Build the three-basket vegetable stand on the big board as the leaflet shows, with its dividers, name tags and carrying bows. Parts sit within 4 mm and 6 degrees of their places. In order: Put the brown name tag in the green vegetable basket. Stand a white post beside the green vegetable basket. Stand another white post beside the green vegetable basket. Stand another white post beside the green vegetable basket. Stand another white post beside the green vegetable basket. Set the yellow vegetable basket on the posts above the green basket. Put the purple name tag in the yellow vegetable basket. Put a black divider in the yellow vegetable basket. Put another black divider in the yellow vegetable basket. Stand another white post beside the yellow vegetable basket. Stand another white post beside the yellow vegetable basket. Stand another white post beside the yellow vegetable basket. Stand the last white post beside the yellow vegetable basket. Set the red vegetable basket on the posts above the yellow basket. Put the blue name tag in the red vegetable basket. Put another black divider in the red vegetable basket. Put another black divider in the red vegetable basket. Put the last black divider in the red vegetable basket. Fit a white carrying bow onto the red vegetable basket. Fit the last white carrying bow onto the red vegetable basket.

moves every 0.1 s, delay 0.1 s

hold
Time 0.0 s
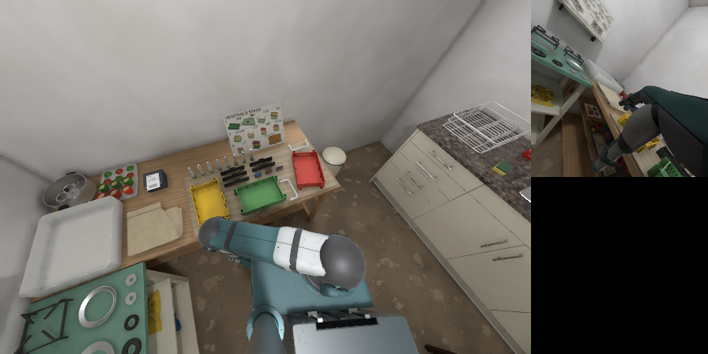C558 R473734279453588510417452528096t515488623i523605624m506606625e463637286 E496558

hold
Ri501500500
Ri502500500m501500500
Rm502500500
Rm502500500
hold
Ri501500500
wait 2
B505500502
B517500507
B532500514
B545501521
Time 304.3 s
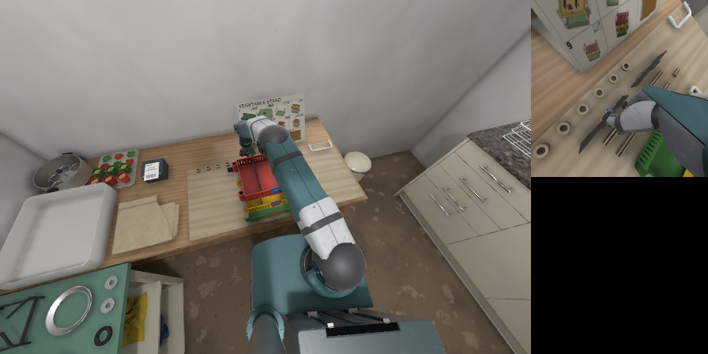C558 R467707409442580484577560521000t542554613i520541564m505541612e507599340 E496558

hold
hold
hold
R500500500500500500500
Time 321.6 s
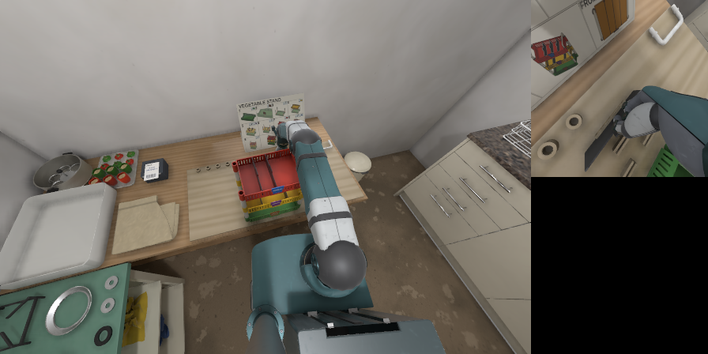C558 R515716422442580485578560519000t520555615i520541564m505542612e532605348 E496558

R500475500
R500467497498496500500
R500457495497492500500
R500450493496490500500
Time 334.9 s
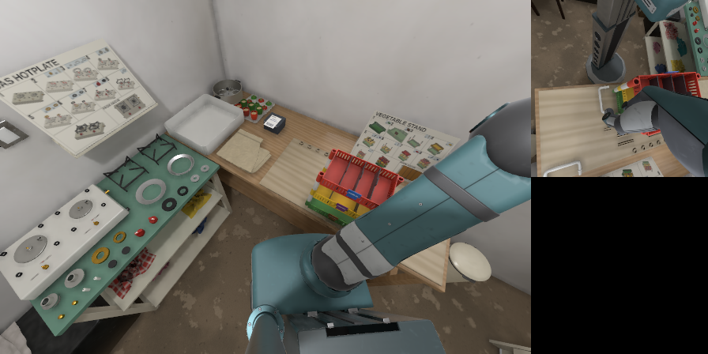C558 R650636321559580509421560488000t541553613i520541564m505541612e575535282 E496558

B500500585
B500500583
B500500582
B500500580
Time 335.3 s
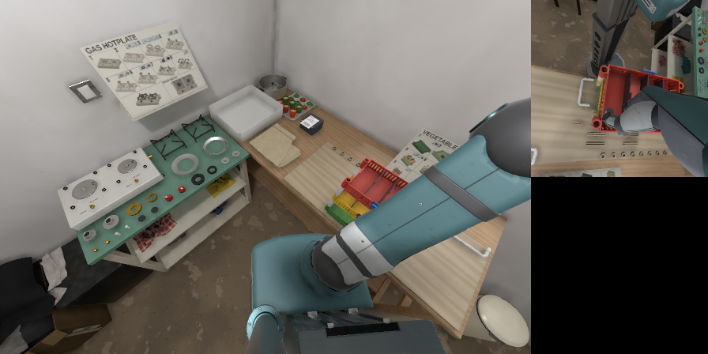C558 R650636321559580509421560488000t541553613i520541564m505541612e574535283 E496558

B500500577
B500500574
B500500570
B500500566
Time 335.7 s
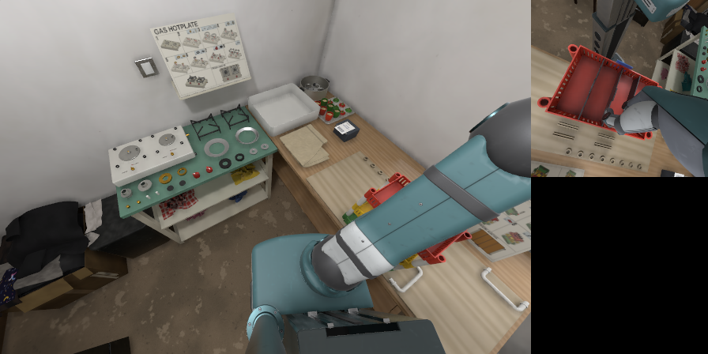C558 R650636321559580509421560488000t541553613i520541564m505541612e575535282 E496558

B500500561
B500500557
R501500499 B500500552
B500500547
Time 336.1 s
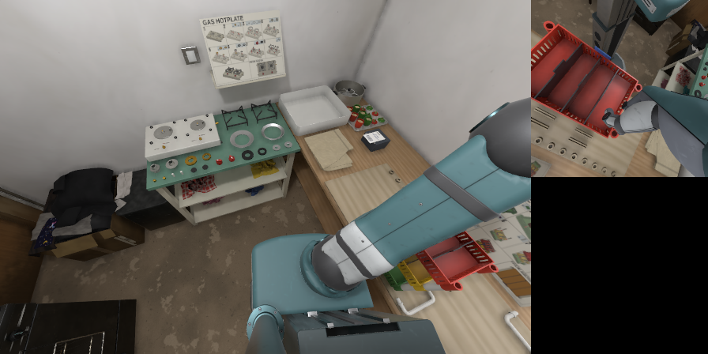C558 R650636320559580509421560488000t541553613i520541564m505541612e574535282 E496558

B500500541
B500500535
B500500529
B500500523
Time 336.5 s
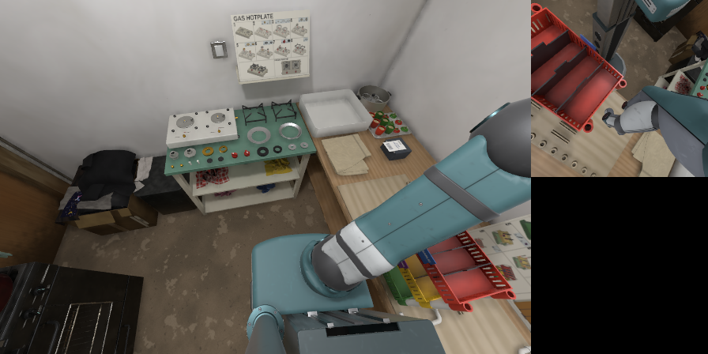C558 R650636320559580509421560488000t541553613i520541564m505541612e574535282 E496558

B500500516
R501499499500501500500 B500500509
B499500504
B495500501
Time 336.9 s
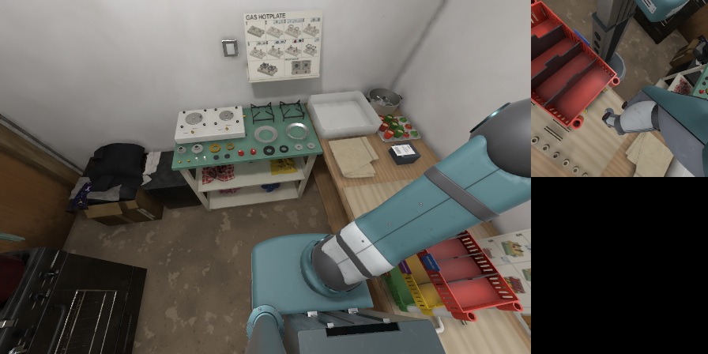C558 R650636320559580508421560488000t541553613i520541564m505541612e574535283 E496558

B486500499
B476500499
R500500497 B467500499
B459500499
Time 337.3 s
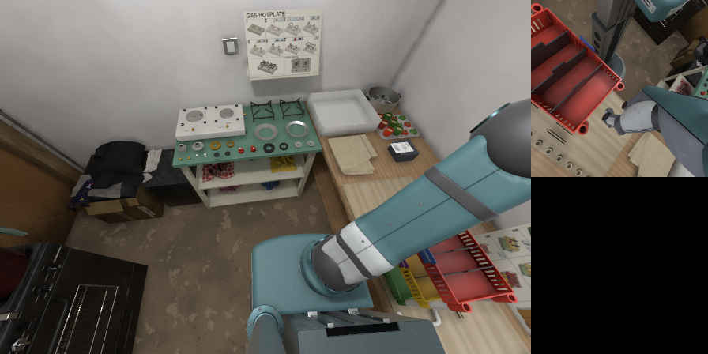C558 R650636320559580508421560489000t541553613i520541564m505541612e574535282 E496558

B452500499
B445500499
B439500499
B435500499
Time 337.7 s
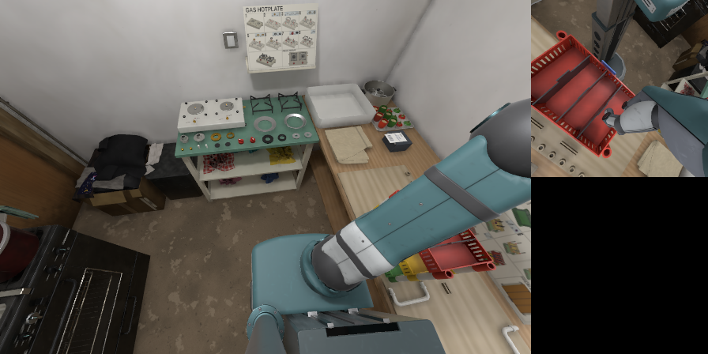C558 R650636320559580508421560488000t541553613i520541564m505541612e574535283 E496558

B433500498
B431500498
B430500498
B431500499
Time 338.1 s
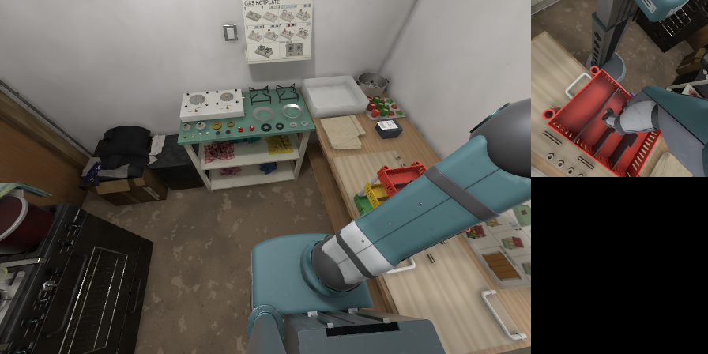C558 R650636320559580508421560488000t541553613i520541564m505541612e574535286 E496558

B435500499
B439500499
B443500499
B449500499
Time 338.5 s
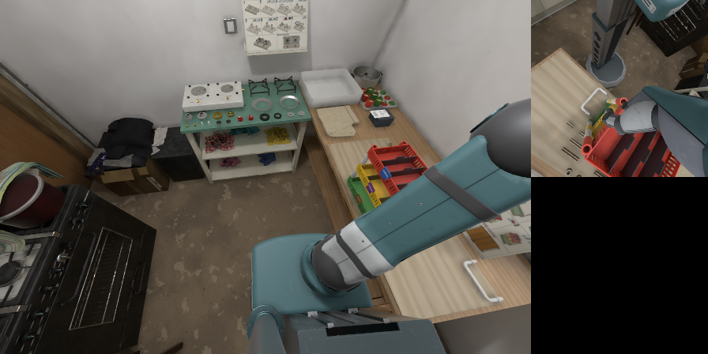C558 R650636320559580509421560489000t541553613i520541564m505541612e574535286 E496558

B456500499
B465500499
B474500500
B483500500
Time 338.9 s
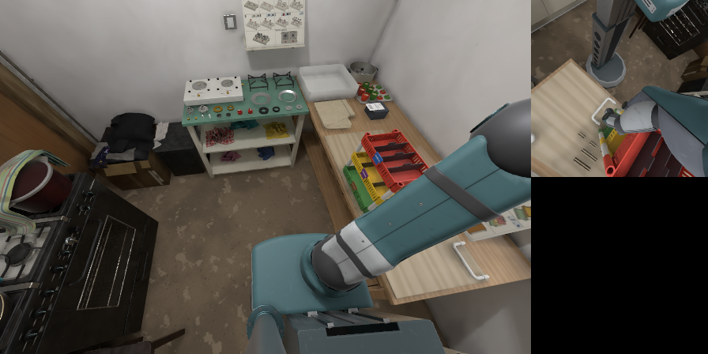C558 R650636320559580509421560489000t541553613i520541564m505541612e574535285 E496558

B491500500
hold
hold
hold
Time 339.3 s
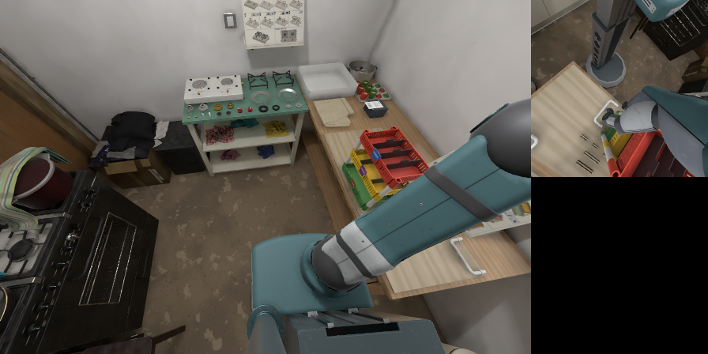C558 R650636320559580508421560488000t541553613i520541564m505541612e574535283 E496558

hold
hold
hold
hold
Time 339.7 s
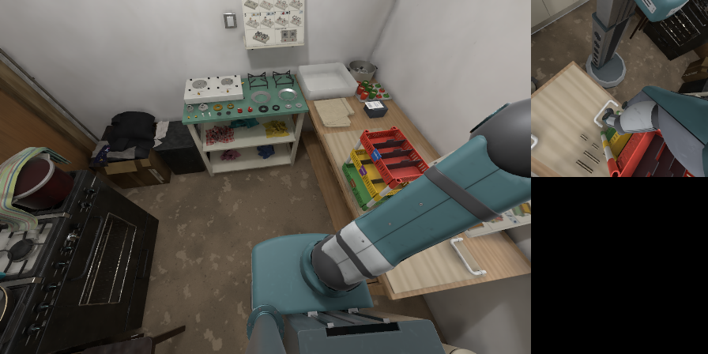C558 R650636320559580508421560489000t541553613i520541564m505541612e574535283 E496558

R500498500
R500499500
R500511501
R501527502500499499500
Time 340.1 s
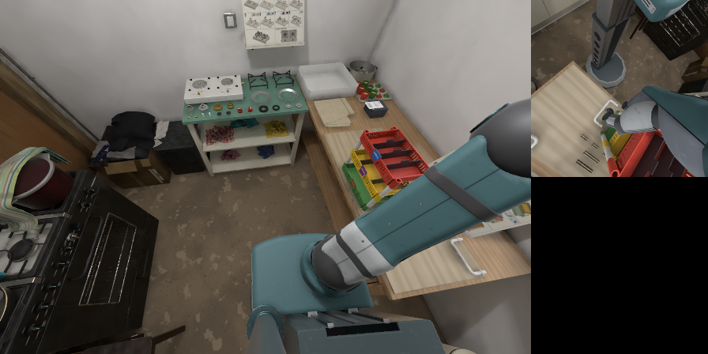C558 R650637320559580509421560489000t541553613i520541564m505541612e575536283 E496558

R501541503
R501550503501499499500
R500554502
R500553502
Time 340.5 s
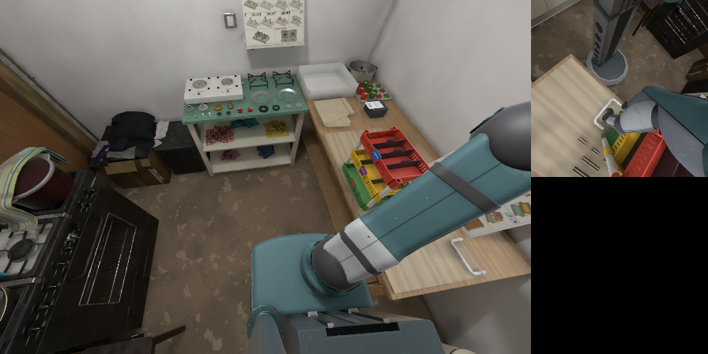C558 R651658321560579510422561488000t541553613i520541564m505541612e583542289 E496558

R500554502500499499500
R500554502
R500554502501499499500
R501554502
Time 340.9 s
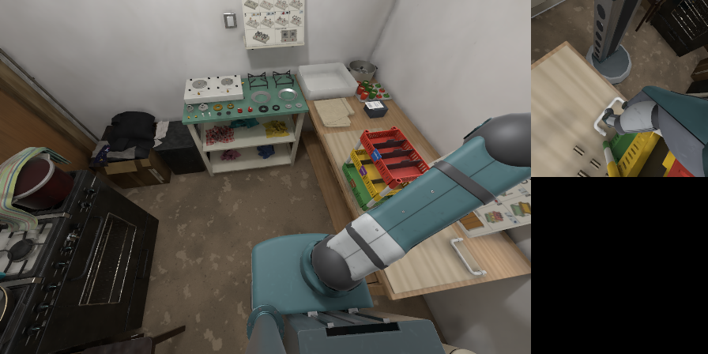C558 R651681322561579511422562487000t541553613i520541564m505541612e594553296 E496558

R500554502
R500553503500499500500
R500552504
R500550505500499501500
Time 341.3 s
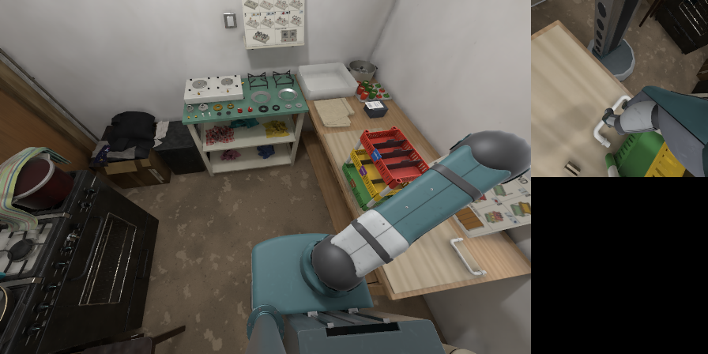C558 R651705324560579511422561487000t541553613i520541564m505541612e604569303 E496558

R500541504
R499529503499500501500
R499515502
hold
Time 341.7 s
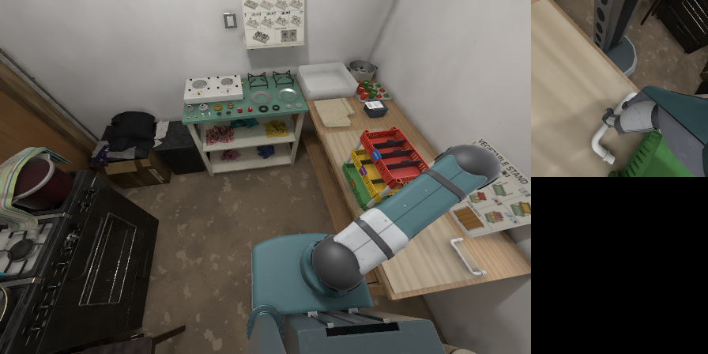C558 R651718325559580510421560486000t541553613i520541564m505541612e608580306 E496558

R500500500
hold
hold
R500507501
R499514502
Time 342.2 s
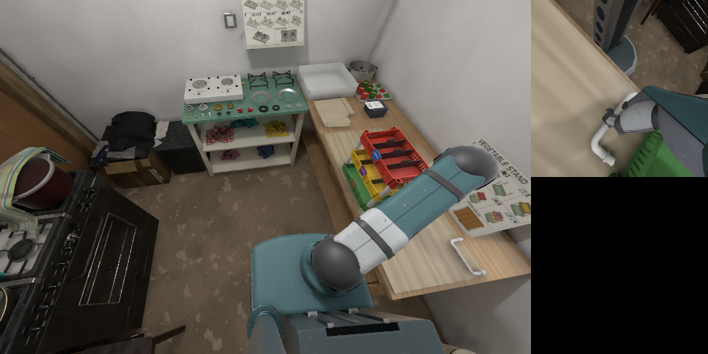C558 R651719325559580511421560486000t541553613i520541564m505541612e609581307 E496558

R499516502500501500500
R500514502
R499512500
R499510500
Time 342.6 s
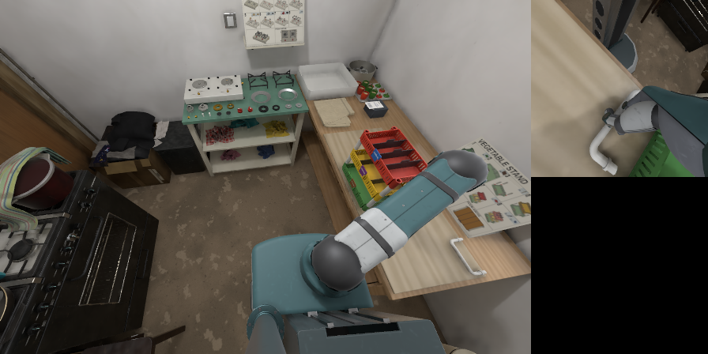C558 R651726326559580510421560487000t541553613i520541564m505541612e610587308 E496558

R500506500
hold
Ri501501500
Ri502502500
Rt490500502i502503501
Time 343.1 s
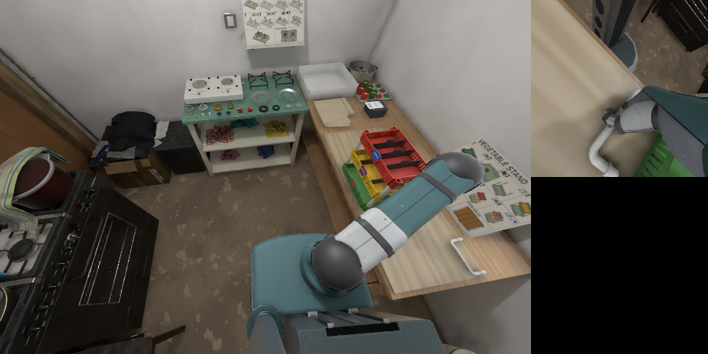C558 R651727326559580510421560486000t541553613i521542563m505541612e610588308 E496558

Rt486500502
Rt487500501
Rt489501500i499500502
Rt489501500i497499503
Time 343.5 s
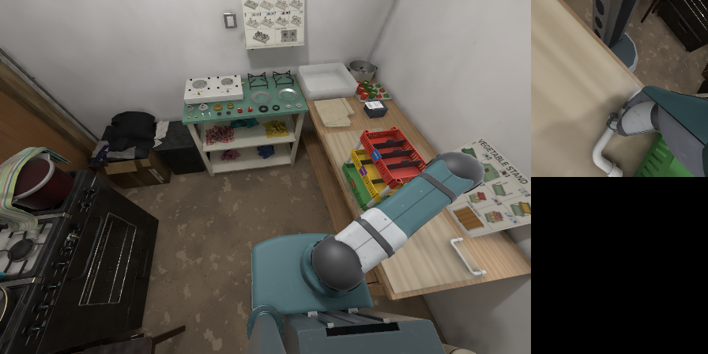C558 R651727326559580510421560486000t529553615i522543563m505541612e610588308 E496558

Rt489502500i497498503
Ri497497501m500501499
Rt489502499i499498499
Ri501500498
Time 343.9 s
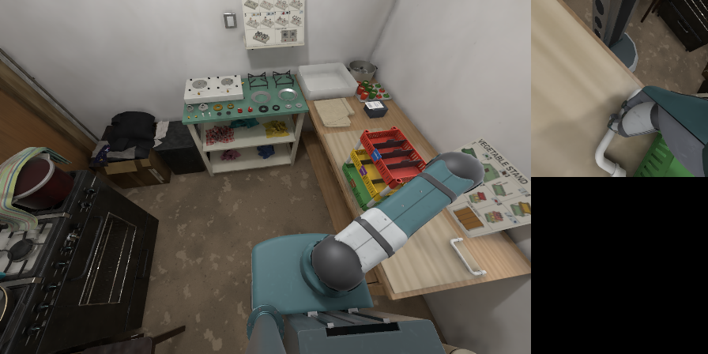C558 R651727326559580510421560487000t527553615i518540566m505542611e611588308 E496558

hold
hold
R503501494500504500500
R505501488500508500500
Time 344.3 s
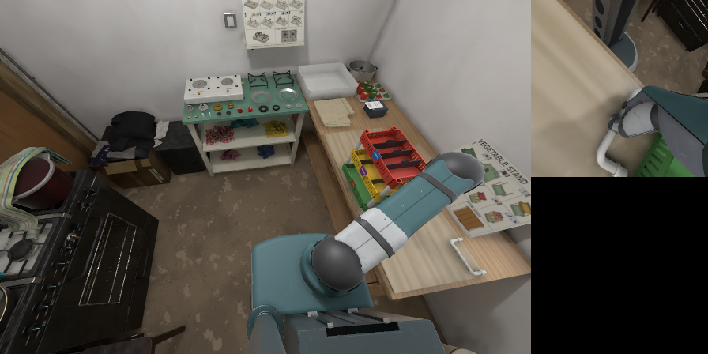C558 R651727325559580509421560488000t527553615i520541564m505542610e611588308 E496558

R504501487500513500500
R501501489500517500500
R500501491500519500500
R500501491500519500500
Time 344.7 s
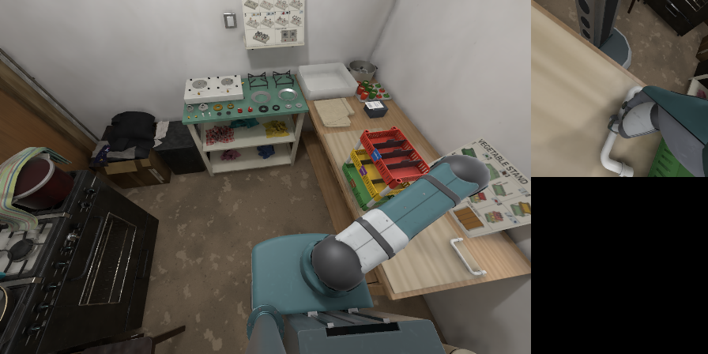C558 R652727321560580497420560504000t526551616i520541564m505541610e612588306 E496558

R501501491500519500500
R501501492500519500500
R500502492500519500500
R500502492500519500500
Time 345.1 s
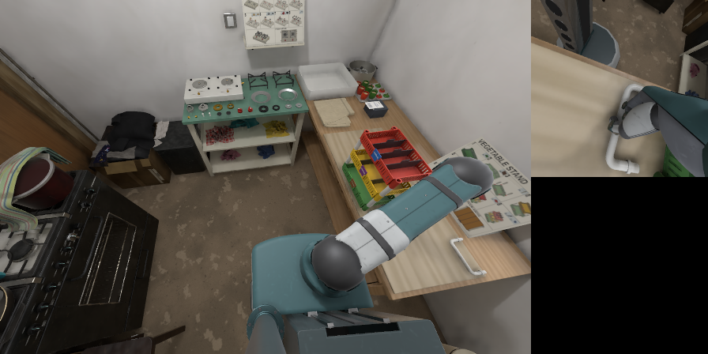C558 R652727316556580479426560529000t525550617i520541564m505541609e613588304 E496558

R500501492500519500500
R501501493500519500500
R501501493500519500500
R501501494500519500500
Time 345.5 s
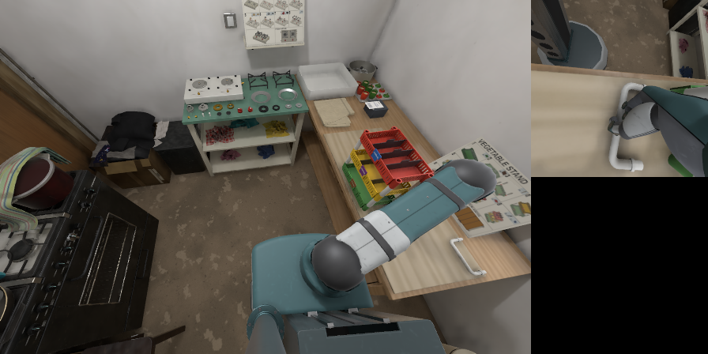C558 R652727313550580466435560546000t525549617i520541564m505540609e614588303 E496558

R501502494500519500500
R501502494500519500500
R501501494500519501500
R502501494500519501500
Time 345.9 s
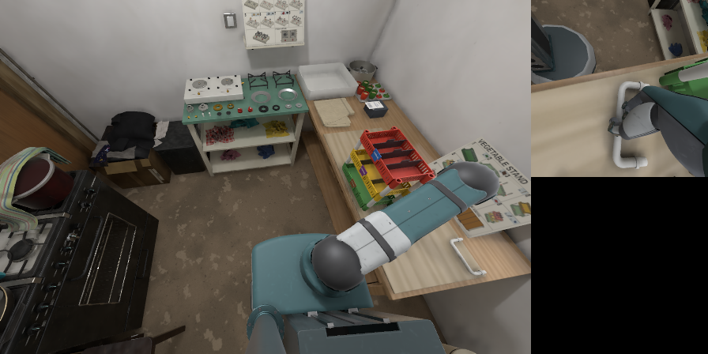C558 R652727310537580452452560564000t524548618i520541564m505540608e615589301 E496558

R502502494500519500500
R502502494500519500500
R502501495500519500500
R503501495500519500500
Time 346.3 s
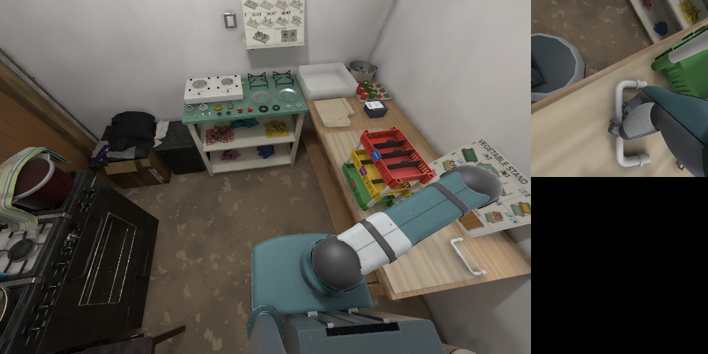C558 R653727308524580445469560574000t523547618i520541564m505540608e616589300 E496558

R503502495500520501500
R503502495500520501500
R503501495500519500500
R504501495500519500500
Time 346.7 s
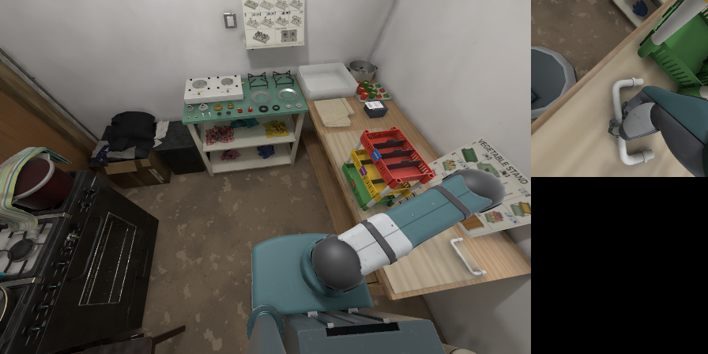C558 R653727306505580440493560580000t522547619i520541564m505540608e617590297 E496558

R504502495500519500500
R504502495500519500500t501507496i501501500m500501504
R504502495500519500500t503507496
R504502495500519501500t504507496m500501504
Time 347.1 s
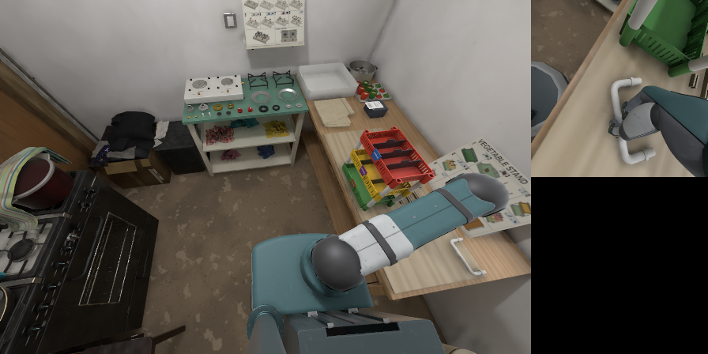C558 R655727304491580441513560579000t523546619i520542564m506539609e618591295 E496558

R504502495500518501500m499503505
R504502496500517500500t500507496m498506506
R504502496500515500500t496508496m498509507
R503502496500513501500
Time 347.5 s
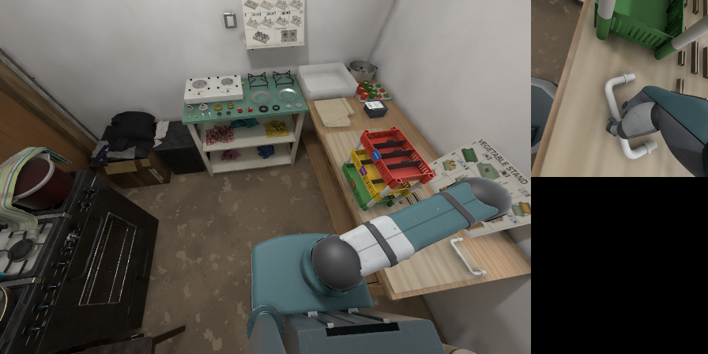C558 R656727303475580446534560572000t526546618i521542564m506539610e620592293 E496558

R502503497500508501500
hold
hold
hold
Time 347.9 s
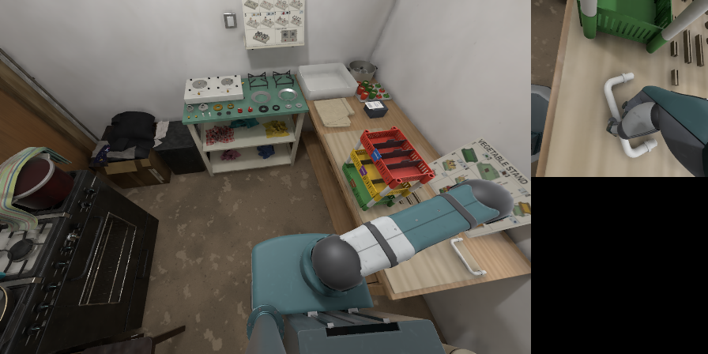C558 R657726303471580447539560570000t526547618i521542564m505540610e620592292 E496558

R498503499500505500500
R498503500500510500500
R497504500500514501500
R496504501500516501500t495508496m500502503
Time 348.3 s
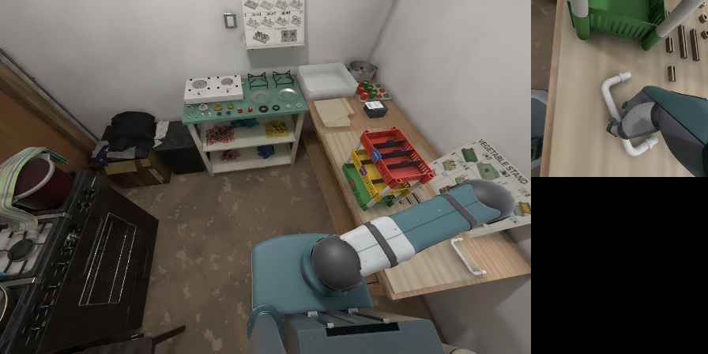C558 R656726303465580452548559565000t525546619i521542564m505540610e620592292 E496558

R496504502500517501500t493509495
R497504502500518501500t491510495m500504505
R497503501500518501500
R497503501500517501500t492513493m501506506
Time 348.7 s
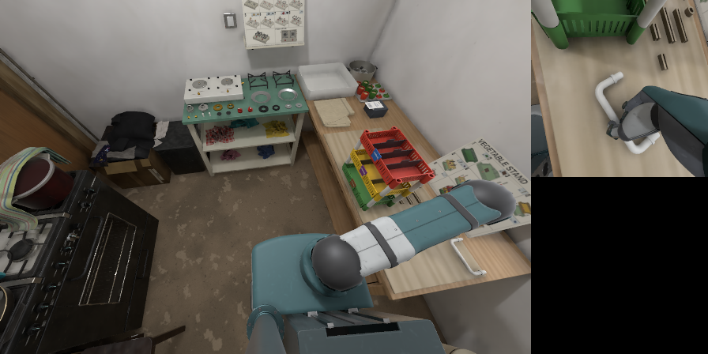C558 R655726304454580462562559551000t520542620i521542564m505539610e620592291 E496558

R497504501500517501500m500508507
R497505502500518501500
R497505502500518501500
R497505502500518501500
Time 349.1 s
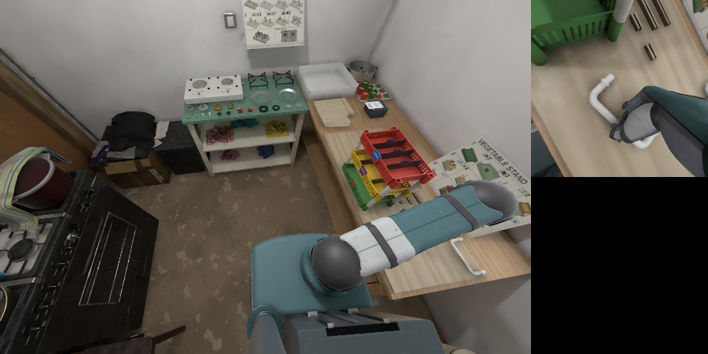C558 R655726306446580475573559534000t516541620i521542564m505540611e620591291 E496558

R497505503500517501500
R498505503500517501500t509512494m500501502
R498505502500515501500m500502502
R498505501500512501500t509513494
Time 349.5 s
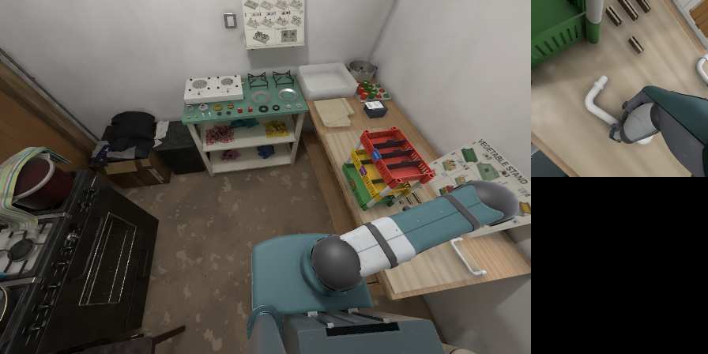C558 R655726307442580488579560516000t518540620i521542564m505540611e620591291 E496558

R498505501500507501500t509513493m500503503
Rt510513493m500504504
Rm500505505
hold
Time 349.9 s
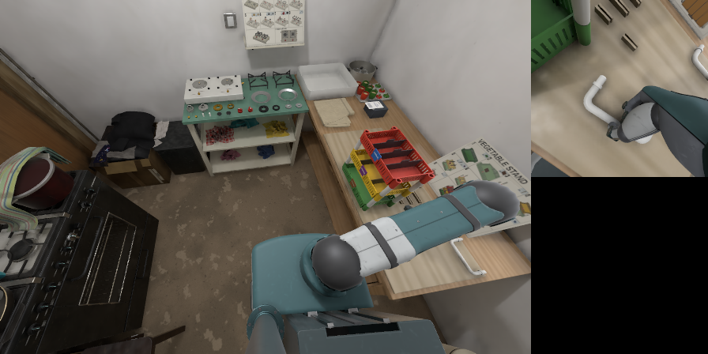C558 R655726308441580491579560512000t523541619i521542564m505541611e620591291 E496558

hold
Rt497486500m500501501
Rt498484502
Rt500479504m500502501
R498503500500501500500t501478503m500505503
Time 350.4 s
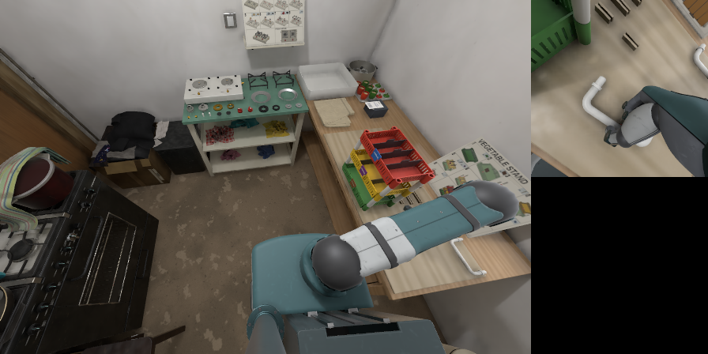C558 R654727308440580492579560511000t522526621i521542564m505539610e620592290 E496558

Rt501486502m499507505
Rt500495500m499508506
R500501500t500502500m499509508
hold
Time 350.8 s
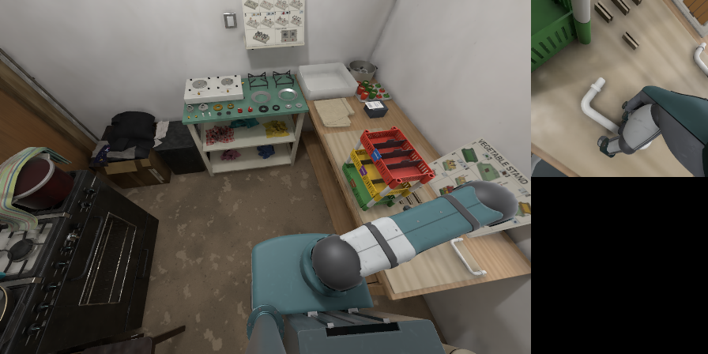C558 R654727308441580492579560511013t523513623i521542564m505541611e620592291 E496558

Rt501501500m500504504
Rm500501501
Rt501500500m500498498
Rm500496496
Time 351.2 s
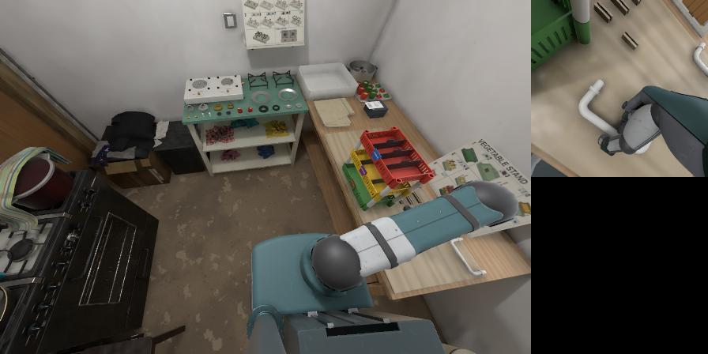C558 R654727308441580492579560511013t524515623i521542564m505543614e620592291 E496558

R499499500m500496494
R500490500m500497495
R500481500t500499501m500501500
R500474500t500498501m500502503
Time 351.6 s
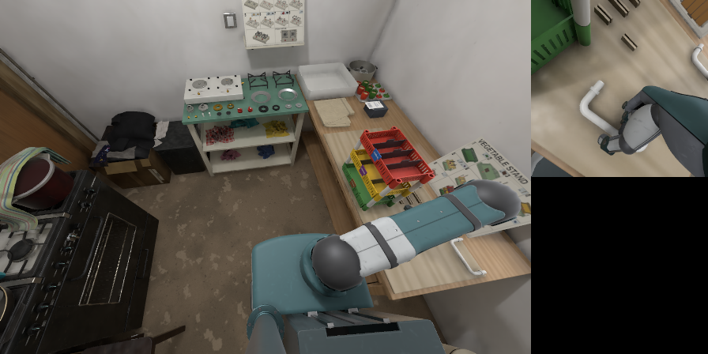C558 R654723308441580492579560511011t524515623i521542564m505539608e619588290 E496558

R500471500t500498501
R500474499t500498501
R500479500
R500487500t501499500
